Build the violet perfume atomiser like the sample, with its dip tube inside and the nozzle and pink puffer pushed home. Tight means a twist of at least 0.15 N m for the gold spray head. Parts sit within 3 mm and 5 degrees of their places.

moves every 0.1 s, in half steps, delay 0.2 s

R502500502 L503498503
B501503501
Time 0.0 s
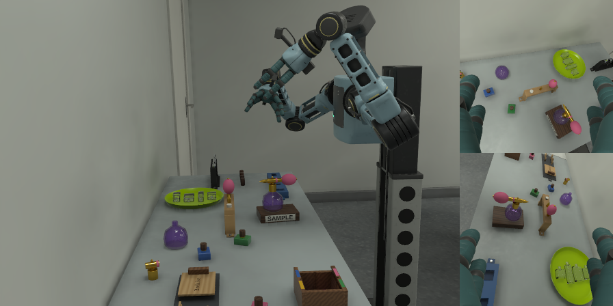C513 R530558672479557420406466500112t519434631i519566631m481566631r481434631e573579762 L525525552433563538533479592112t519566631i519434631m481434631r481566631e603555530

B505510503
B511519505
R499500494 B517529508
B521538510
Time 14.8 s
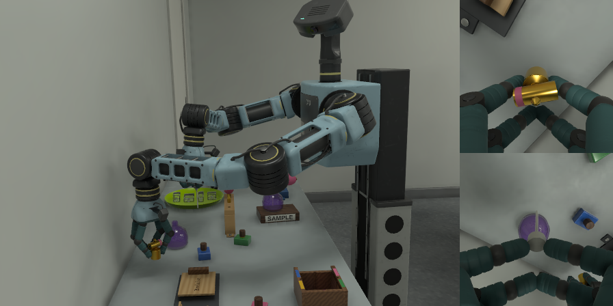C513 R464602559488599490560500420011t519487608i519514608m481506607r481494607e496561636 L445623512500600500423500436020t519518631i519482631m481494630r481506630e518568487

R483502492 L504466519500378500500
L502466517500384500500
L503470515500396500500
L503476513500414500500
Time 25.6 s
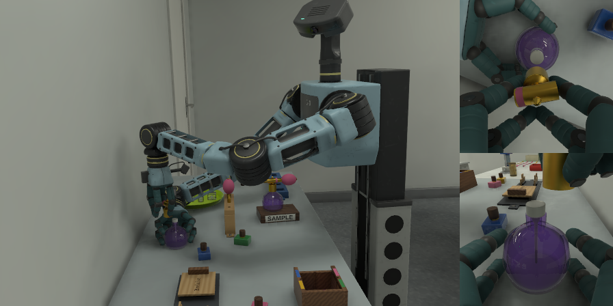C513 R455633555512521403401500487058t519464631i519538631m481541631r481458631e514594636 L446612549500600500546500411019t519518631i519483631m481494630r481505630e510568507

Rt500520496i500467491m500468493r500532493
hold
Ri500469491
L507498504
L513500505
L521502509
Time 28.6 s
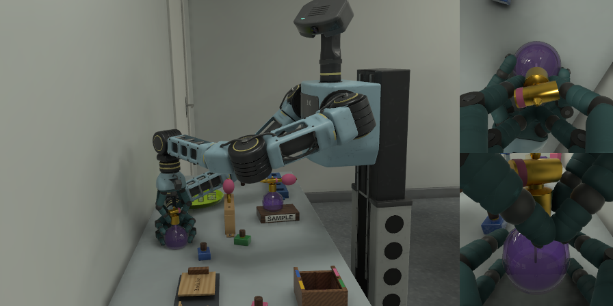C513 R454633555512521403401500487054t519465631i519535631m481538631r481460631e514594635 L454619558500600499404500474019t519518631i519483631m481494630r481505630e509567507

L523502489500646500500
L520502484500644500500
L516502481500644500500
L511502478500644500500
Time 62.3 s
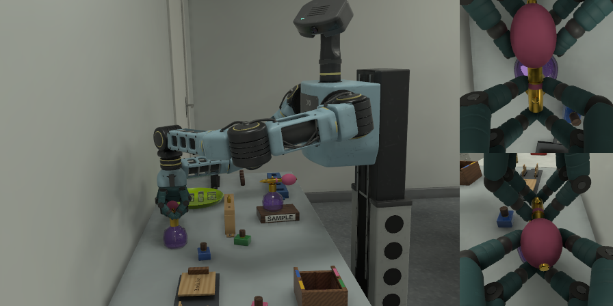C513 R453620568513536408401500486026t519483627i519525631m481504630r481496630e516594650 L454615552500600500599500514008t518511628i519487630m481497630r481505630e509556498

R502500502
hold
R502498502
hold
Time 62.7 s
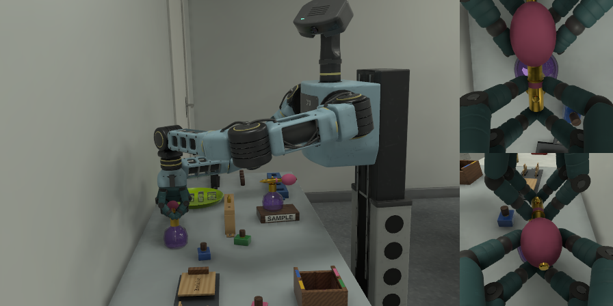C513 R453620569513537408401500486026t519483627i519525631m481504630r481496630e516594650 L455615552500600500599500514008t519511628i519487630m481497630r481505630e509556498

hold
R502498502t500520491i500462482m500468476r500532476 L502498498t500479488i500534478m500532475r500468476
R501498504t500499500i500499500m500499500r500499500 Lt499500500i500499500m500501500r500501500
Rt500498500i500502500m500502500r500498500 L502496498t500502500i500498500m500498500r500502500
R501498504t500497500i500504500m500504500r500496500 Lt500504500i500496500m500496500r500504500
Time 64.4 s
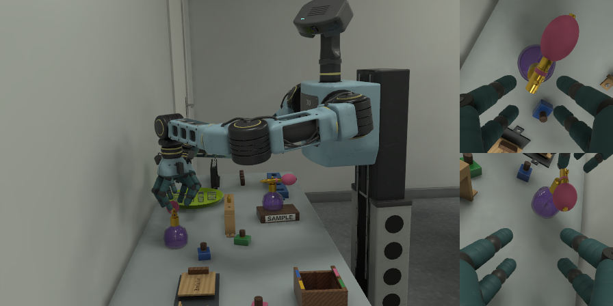C513 R456615598502559420413461469047t519469631i519532631m481532631r481469631e524591672 L456607553500600500574500568040t518528631i519472631m481472631r481527631e509554497

R543480538536466553500 L505498505500380500500
R545482528536464551500 L503498505500380500500
R550482515538464549500 L503498505500380500500
R552482507539462547500 L501498506500380502500
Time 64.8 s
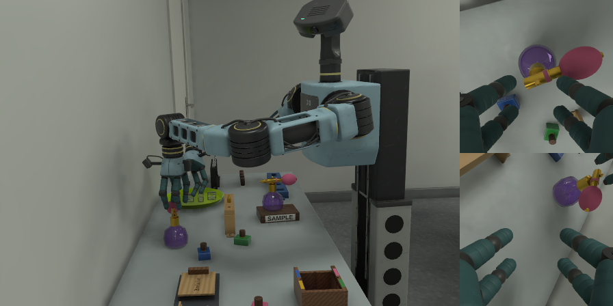C513 R463612607493574434438445444047t519469631i519532631m481532631r481469631e530585683 L456607554500600500512500599040t518528631i519472631m481472631r481527631e509556498

R556482496542460544500 L501498504500380502500
R558482486543458540500 L499498504500380500500
R561482474545456536500 L497498503502382500500
R563482465546456534500 L497498503502384500500
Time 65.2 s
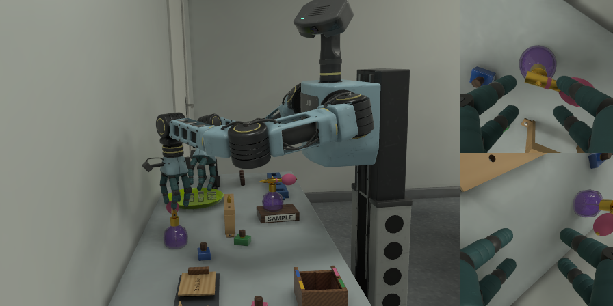C513 R471610608484585450469448421047t519469631i519532631m481532631r481469631e532580689 L456607555500600499444500583040t518528631i519472631m481472631r481527631e509557499

R567482455547456531500 L496500501502388500500
R569484445547456529500 L498502500500396500500
R568488441546456524500 L498506500500412500500
R563494438544460522500 L498512500500432500500
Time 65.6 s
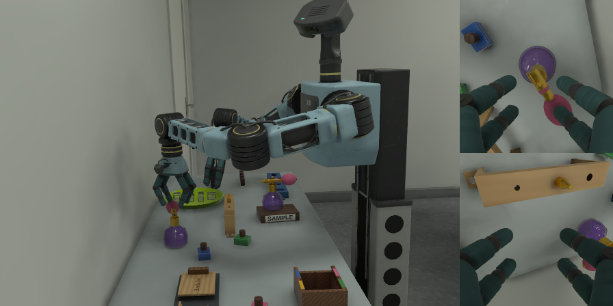C513 R482607603476592470501469405047t519469631i519532631m481532631r481469631e527579686 L455607556500600500404500529040t518528631i519472631m481472631r481527631e509558500

R549502445535468516500e435500421 L500518500500454500500
R534508456527476510500e448488440 L500522498500472500500
R518514473517486506500e468486467 L502520498
R507516485508492502500 L502516500
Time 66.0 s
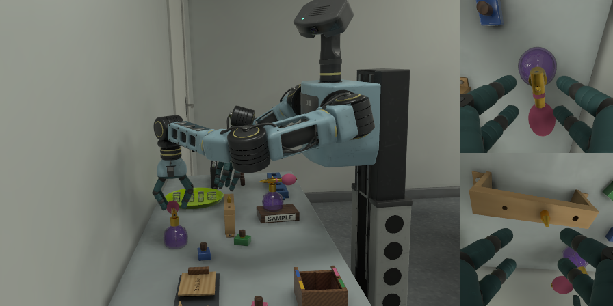C513 R491606593469594487525495403047t519469631i519532631m481532631r481469631e516582672 L455609556500600500401500490040t518528631i519472631m481472631r481527631e509559501

hold
hold
R502502500 L502500500
hold
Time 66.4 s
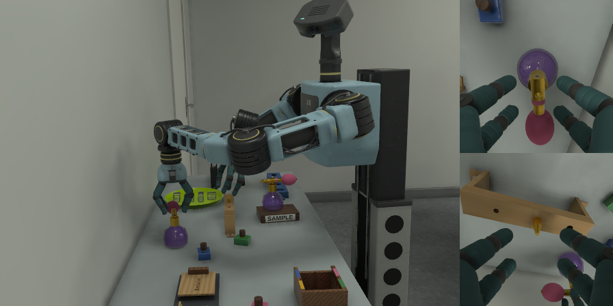C513 R492609590468594491530501405047t519469631i519532631m481532631r481469631e512580668 L455612556500600500401500486040t518528631i519472631m481472631r481527631e509561502

hold
R502502498t500505500i500495500m500495500r500505500 L502500500t500495500i500505500m500505500r500496500
R500504498 L502502500500498502500
R497512497t500505500i500495500m500495500r500505500 L502506500500496502500t500495500r500496500
R495518497t500505500i500495500m500495500r500505500 L500508500500494500500t500495500i500504500m500504500r500496500
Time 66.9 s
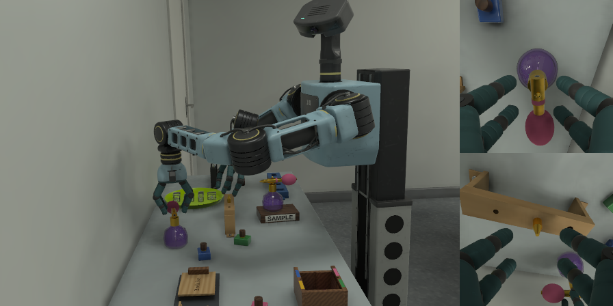C513 R492609590469594490530500405045t519470631i519531631m481531631r481470631e512580668 L455612556500600500401500486038t518527631i519473631m481473631r481527631e509561502

R495524497t500505500i500495500m500495500r500505500 L500510502500492500500t500495500i500504500m500504500r500496500
R493524496t500505500i500495500m500495500r500505500 L500510502500492500500t500495500i500504500m500504500r500496500
R495522497t500505500i500495500m500495500r500505500 L500508502t500495500i500504500m500504500r500496500
R497516497t500505500i500495500m500495500r500505500 L500506500500496500500t500495500i500504500m500504500r500496500
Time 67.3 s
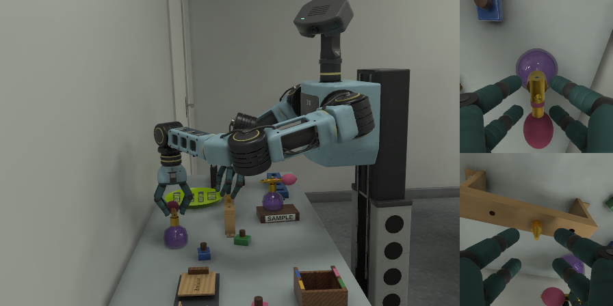C513 R491612590469594490530500405033t519476631i519525631m481525631r481476631e512581668 L454613556500600500401500483026t518520631i519478631m481478631r481522631e509561502

R498510498t500505500i500495500m500495500r500505500 Lt500495500i500504500m500504500r500496500
Rt500505500i500495500m500495500r500505500 Lt500495500i500504500m500504500r500496500
Rt500505500i500495500m500495500r500505500 Lt500501500i500504500m500504500r500496500
Rt500505500i500495500m500495500r500505500 Li500499500m500504500r500496500
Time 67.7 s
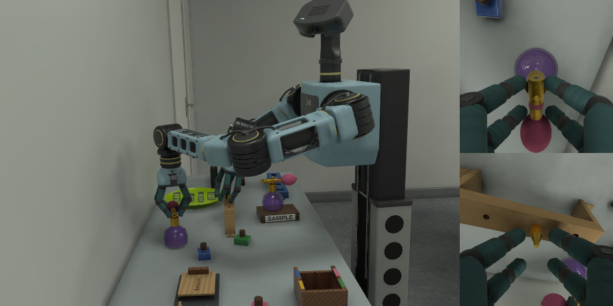C513 R490615589469594490530500405021t519482631i519519631m481519631r481481631e513582668 L454615556500600500402500481016t518515631i519483631m481483631r481517631e509562503

Rt500505500i500495500m500495500r500505500 Li500499500m500501500r500496500
Rt500505500i500495500m500495500r500505500 Lt500499500i500501500r500501500
Rt499500500i500499500m500495500r500505500 Lt500492497i500512496m500510496r500490496
Rm500495500r500505500 Lt500485494i500522490m500521490r500480490
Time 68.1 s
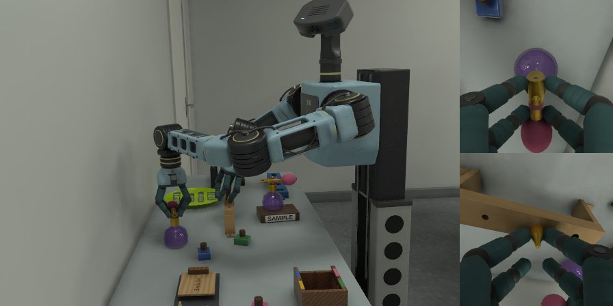C513 R490616589469594490530500405010t519488631i519514631m481514631r481487631e513582668 L454615556500600500402500480016t518515631i519483631m481486631r481514631e509562503

Ri500500499m500495500r500505500 Lt500482491i500528485m500527485r500473485
Rm500495500r500505500 Li500527486
Rt500505498i500492497m500495497r500505497 Lr500475486
R502496500t500513495i500482493m500485492r500515492 L504498501500502502500
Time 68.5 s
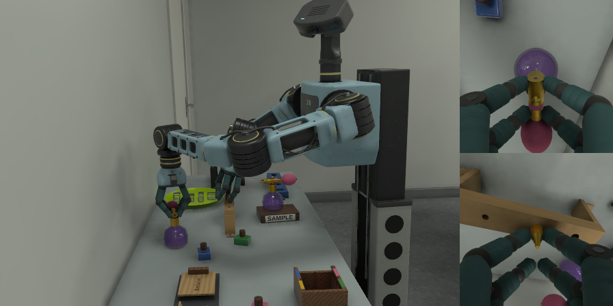C513 R490615589469594490530500405011t518487632i519514632m481508631r481492631e513582668 L454615556500600500402500480010t518512630i519486630m481488630r481512630e509562503

R502486500t500519491i500473486m500476485r500524484 L504498501500510502500
R502474500500502500500t500519490i500472484m500475484r500525483 L504498501500522500500
R498464498495506497500r500525484 L504498499500542500500
R493462496489512496500i500472484 L506498499500562500500
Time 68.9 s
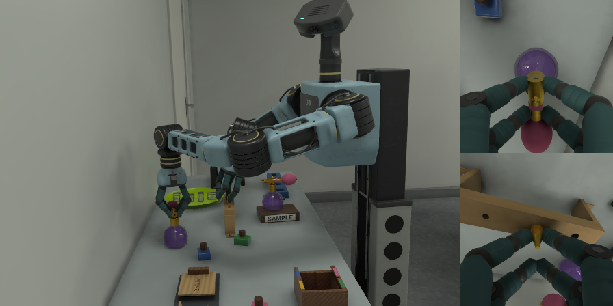C513 R490615589469594490530500405007t518490631i519512631m481506630r481495630e513582668 L454615556499600500402499482010t518512630i519486630m481488630r481512630e509562502

R482468496477520491500 L507498497500582500500
R475480494468528487500 L507496497500596500500
R468494495461536483500 L507496497500604500500
R462504494455540480500 L507498497500610502500
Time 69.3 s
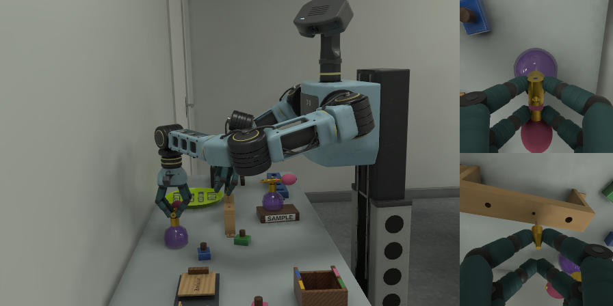C513 R489609589470595486524494403006t518490630i519512631m481505630r481495630e512580669 L455615556500600500401500514010t518512630i519486630m481488630r481512630e509561502

R460512493452542475500 L509498498500612502500
R460514493451544471500 L507498495500614500500
R459514491454544467500 L505498495500614500500
R459516491454542466500 L504498493500612500500
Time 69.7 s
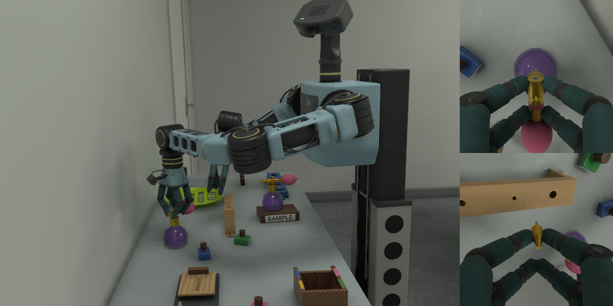C513 R483609587477592469500468405006t518490630i519512631m481505630r481495630e517583673 L455615556499600500429499571010t518512630i519486630m481488630r481512630e509560500

R459516491455540464500 L504496493500612502500
R460516493457540462500 L504498493500612502500
R460514493458538458500 L501498494498614502500
R461514492459536454500 L499498494498614500500
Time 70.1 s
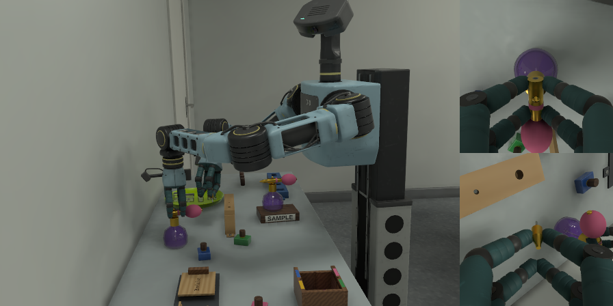C513 R475612586484585449468447421006t518490630i519512631m481505630r481495630e523587676 L456615555500600500489500599010t518512630i519486630m481488630r481512630e509558499

R459516491461534453500 L499496494498614500500
R459516489462532451500 L499498494500612500500
R459516489464530447500 L499498496500608500500
R459516489465528445500 L499498496500602500500
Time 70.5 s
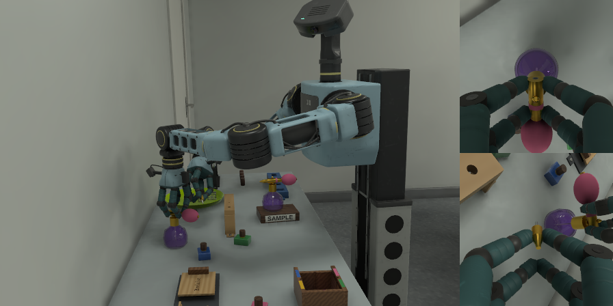C513 R468614584493573432438443446006t518490630i519512631m481505630r481495630e526591674 L456615554500600500554501584010t518512630i519486630m481488630r481512630e509557499

R459516491467526444500 L498498498500590500500
R459516491468522442500 L498498498500574500500
R461514490470520442500 L498498498500554500500
R464514486471516443500 L500500498500534500500
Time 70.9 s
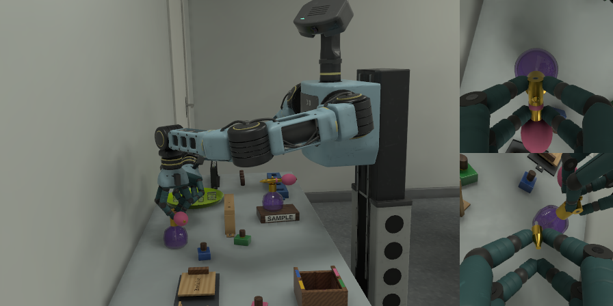C513 R461617582501558418414458469006t518490630i519512631m481505630r481495630e525595667 L455615553499600500592501538010t518512630i519486630m481488630r481512630e509556498

R469514481477514448500 L502500498500518500500
R475510474481510457500
R486508468488508471500
R495504466494504482500
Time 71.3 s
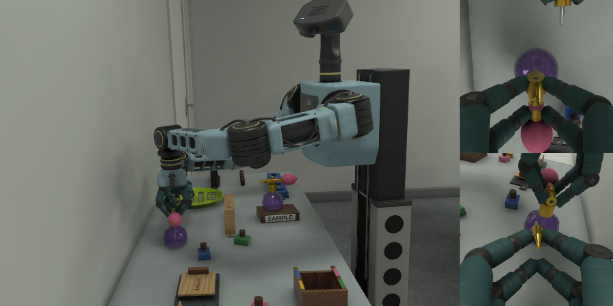C513 R454619580510540409402486484006t518490630i519512631m481505630r481495630e520596658 L455615553500600500599500513010t518512630i519486630m481488630r481512630e509555499

R500502469498502491500t501517491i500471483
R503498476
R503498486500502500500
hold
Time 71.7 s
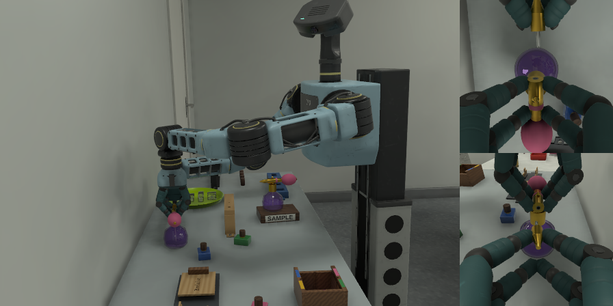C513 R452620574512533406401500487006t518490630i519512631m481505630r481495630e517595652 L455615553500600500599500512010t518512630i519486630m481488630r481512630e509555499

R502500498
hold
hold
R503498497502500500500
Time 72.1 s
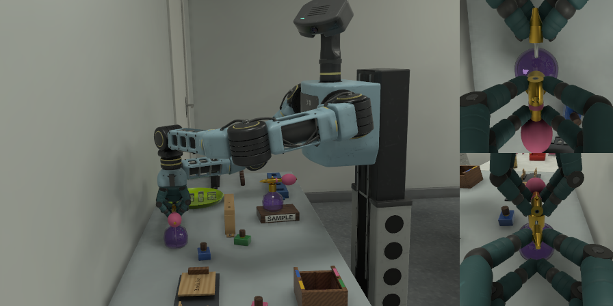C513 R452620573512533406401500488006t519490630i519512631m481505630r481495630e518596651 L455615553500600500599500512010t518512630i519486630m481488630r481512630e509555499

R504498493
R503496486504500501500
R504496482506500501500
R502496480506500501500
R504498480
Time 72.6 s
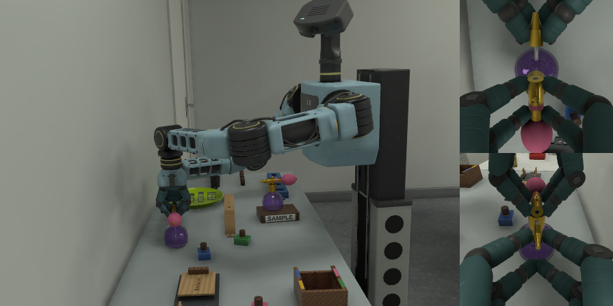C513 R452620572512534407401500488006t519490630i519512631m481505630r481495630e517595651 L455615553500600500599500512010t518512630i519486630m481488630r481512630e509555499

R504498482502500500500
R505498485
R504498489
R504498493
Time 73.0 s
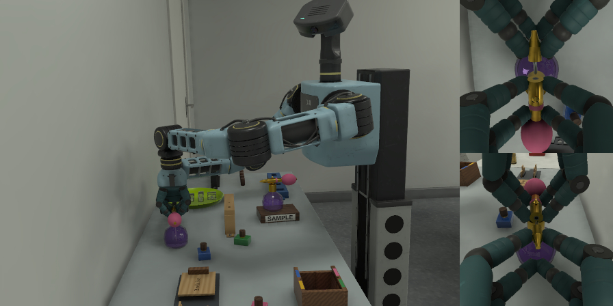C513 R452620568511536407401500488006t519490630i519512631m481505630r481495630e517595649 L455615553500600500599500512010t518512630i519486630m481488630r481512630e509555499

hold
hold
hold
R503500495t500523487i501462474m500467475r500533475 L502500502t500478488i500536476m500534477r500466477
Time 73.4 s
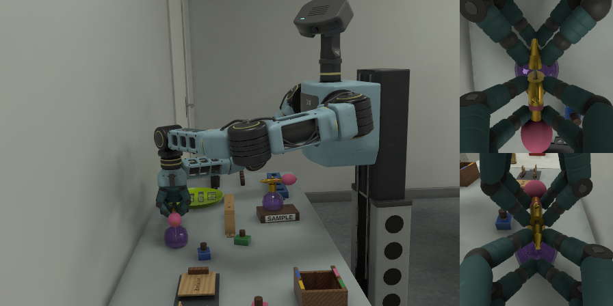C513 R453620567511536408401500488006t519490630i519512631m481505630r481495630e517595649 L455615553500600500599500512010t518512630i519486630m481488630r481512630e509555499

R504500491t499525485i501460470m500465472r500535472 Lt500476487i500538474m500536475r500464475
R505500487i501460470r500535471 L501500504t500476486i500538473m500537474r500464474
R506498483i501460470m500465471 L501500506
hold
R504498493 L502500502
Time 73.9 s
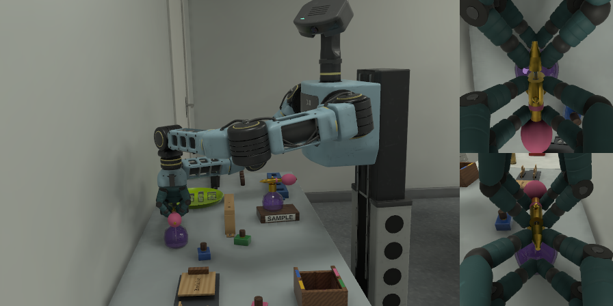C513 R453620566511536407401500488005t518490630i519512630m481505630r481496630e517595648 L455615553500600500599500513009t518512630i519487630m481489630r481512630e509555499

R503500497 L502500502
R502500500 L502500500
hold
hold
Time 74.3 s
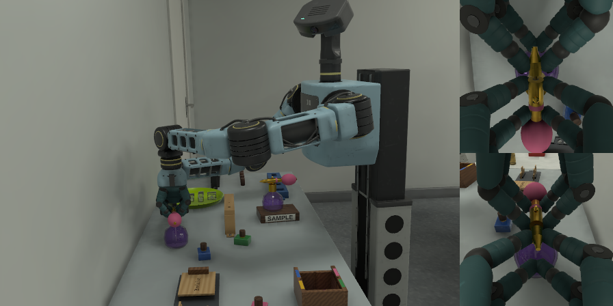C513 R453620565511536407401500488005t518490630i519512630m481505630r481496630e517595648 L455615553500600500599500513009t518512630i519487630m481489630r481512630e509555499

hold
R502500502t501513494i500477488m500480488r500520488
Rt499500500i500499500m500501500r500501500
R500498508t500498500i500502500m500502500r500498500 L500500498
R499498512t500496500i500504500m500504500r500496500
R499498514t500491500i500509500m500511500r500487500
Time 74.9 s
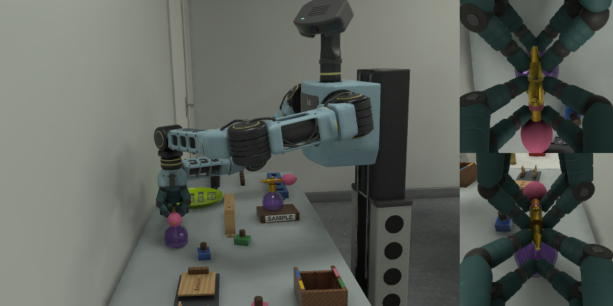C513 R453620566511536407401500488007t518489631i519512631m481506630r481495630e517595648 L455615553500600500599500512009t518512630i519487630m481489630r481512630e509555499

R499498514t501490500i500510499m500511500
Rt501495501i500504500m500509501r500489501
Rm500505500
hold
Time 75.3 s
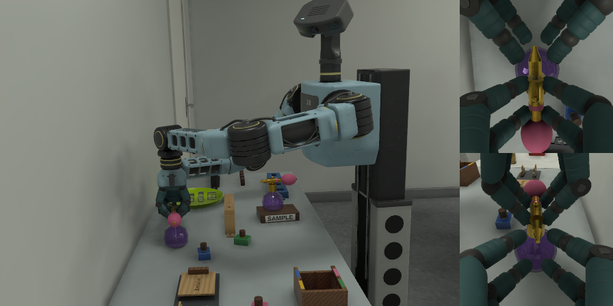C513 R452620568511536408401500488023t518481631i519520631m481515630r481486630e517595649 L454615553500600500599500512009t518512630i519487630m481489630r481512630e509555499

Rm500502500
hold
Rt500506500i500495500m500496501r500505500 Lt500478488i500536475m500534477r500466477
R501500496 Lt500481491i500532480m500530482r500470482
R499498494t500506499r500505500 Lt500484493i500529484m500527485r500473485
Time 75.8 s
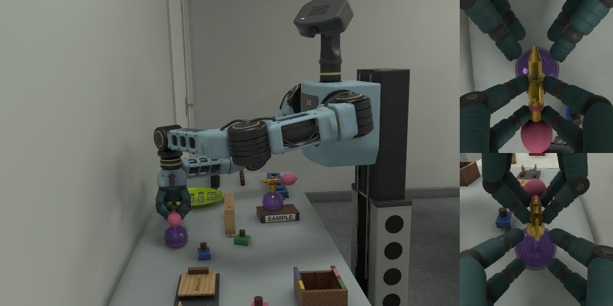C513 R452620568511536408401500488024t519480632i519521631m481520631r481480631e517595649 L454615553500600500599500512009t518512630i519487630m481489630r481512630e509555499

Rt500506499i500495500m500495500r500505500 Lt500485494i500526486m500524487r500476487
Rt500506500m500494500r500505500 Lt500486494i500525487m500523488r500477488
Ri500495500m500494500r500505500 Lt500487495i500523488m500521489r500478489
R502500500t500498500i500495500m500494500r500505500 Li500522489m500520490r500479490
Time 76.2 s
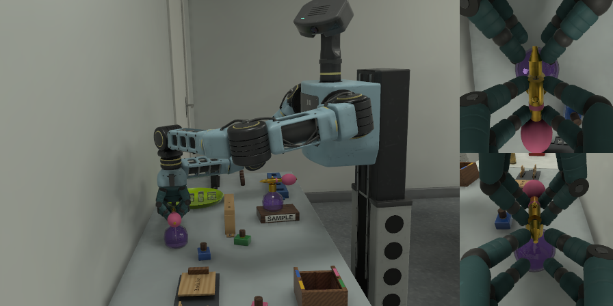C513 R452620568511536408401500488011t519488631i519515631m481515631r481486631e516595649 L454615553500600500599500513010t518512630i519487630m481488630r481512630e509555499

Ri500495500m500494500r500505500 Lt500488495r500480490
Ri500501500m500494500r500505500 Li500521489m500519490
Rt500502499i500499499m500498499r500501499 Lt500488495i500520490m500519491r500481490
Rt500508498i500491496m500492496r500508496 Lm500518491
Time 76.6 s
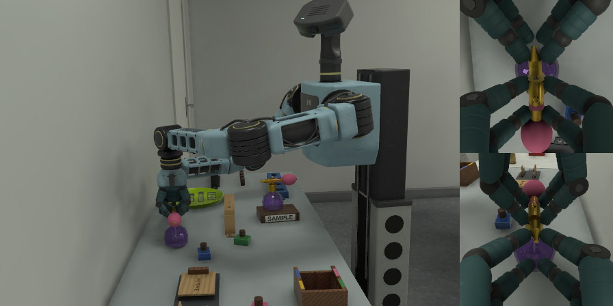C513 R452620568511536408401500488008t519487631i519511631m481508631r481492631e516595649 L455615553500600500599500513010t518513630i519487630m481488630r481512630e509555499

R502498498t500513495i500483492m500485491r500515491 Lr500481491
R503498497t500514494i500479490m500481489r500519489 L502500500
R503498495 Lm500518492
R504498493i500480490 L502500502
R504500491
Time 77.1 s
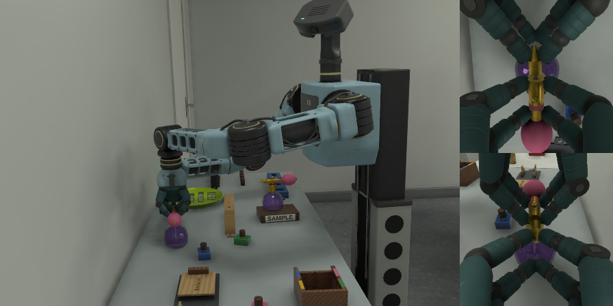C513 R452620568511536408401500488004t519490630i519510630m481505630r481494630e516595649 L454615553500600500599500513010t518513630i519486630m481488630r481512630e509555499

R504500491 L501500504
hold
hold
R504498491504502501500t500519490i500471482m500474482r500526483 Lt500482492i500528484m500527485r500473485
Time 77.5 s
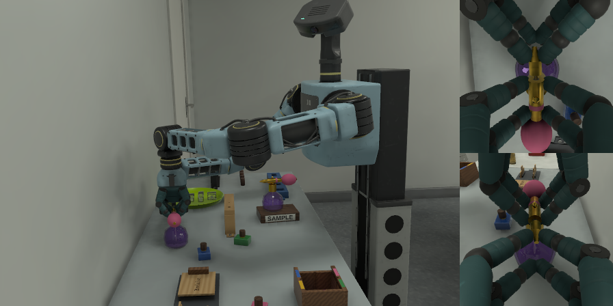C513 R452620567511536407401500488003t519490630i519510630m481505630r481494630e516595648 L454615553500600500599500513010t518513630i519487630m481488630r481512630e509555499

R506496489506504501500t500522487i500467477m500469477r500531478 L503502507t500479489i500533479m500532480r500468480
R507496485506506501500i500466477 L502500509t500478489i500534478m500532479r500467479
R508496481506506501500 L502500511
R509498479 L501500513m500532479
R509498479
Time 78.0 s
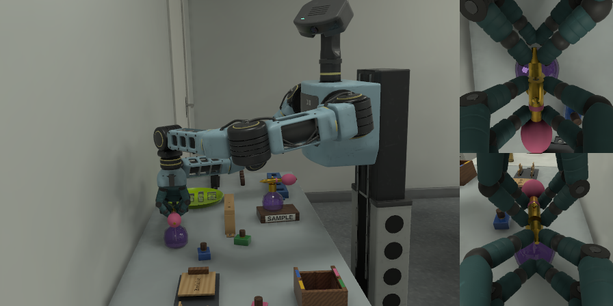C513 R452620567509538408401500490002t518491629i519509630m481505630r481495629e517595649 L454615553500600500599500513009t518512630i519487630m481488630r481512630e509555499

hold
R505500485502500500500
Lt501478488i500533479r500468479
hold
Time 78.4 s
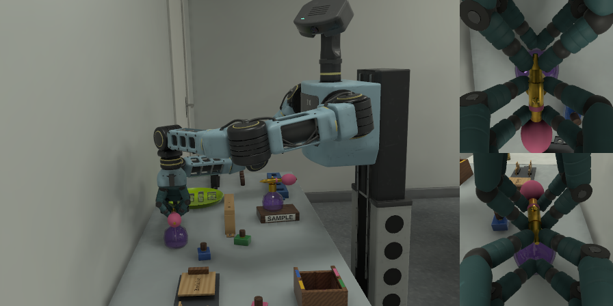C513 R453619566507540408400500492002t518491629i519509630m481505630r481495629e518596650 L454615553500600499599500513009t518512630i519487630m481489630r481512630e509555499

hold
R505500487t501520490i500469480m500472480r500528481 L502500511t500480490i500530482m500529482r500471482
R506500491t501518491i500471483m500474483r500526483 L502500509t500485493i500523488m500522488r500478488
R505500495t500517492i500473484m500476484r500524485 L503500505t500487494i500522489m500521489r500479489
R504500499t500516492i500474485m500477485r500523485 L503500503
R502500502t500516493i500475486m500478486r500522487 L502500500
R501500504t500515493i500476487m500478487 L502500498
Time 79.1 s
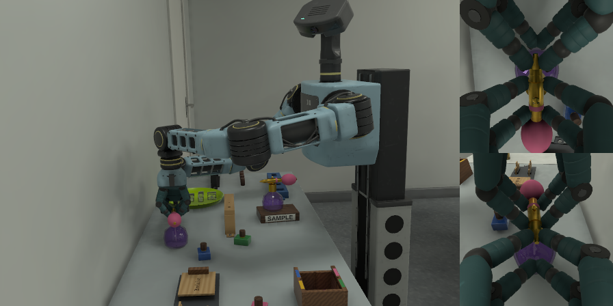C513 R453619566507540409400500492003t518491630i519509630m481505630r481495630e518596650 L454615553500600499599500513010t518513630i519487630m481488630r481512630e509555499

Rm500479487r500521487
Ri500477488r500521488
hold
Rm500479488
Rm500480488
Rt500511495i500482491m500484491r500516491 Lt500489496i500517493m500516493r500484493
R502498502t500504499i500494498m500494498r500505498 Lt500496499i500506498m500506498r500494498
Rt500499500i500501500m500501500r500499500 L502498498t500501500i500499500m500499500r500501500
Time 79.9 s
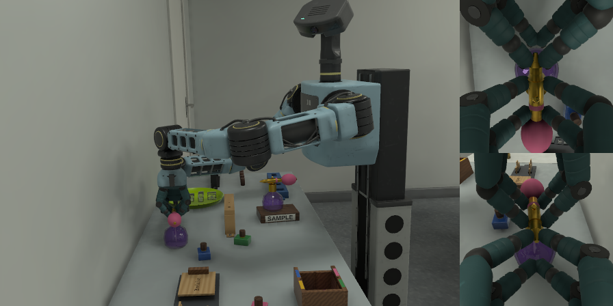C513 R453620567507540409400500492003t518491630i519510631m481505630r481495630e518596650 L455615553500600500599500513010t518513630i519486630m481488630r481512630e509555499

Rt500497500i500503500m500503500r500497500 Lt500503500i500497500m500497500r500503500
R502498502t500495500i500505500m500505500r500495500 L502498498t500505500i500495500m500495500r500505500
R502496511t500482500i500517499m500519500r500482500 L502490500t500518500i500482500m500481500r500518500
R501492523t500471501i500527500m500530501r500470501 L502478500t500517500m500481500r500518500
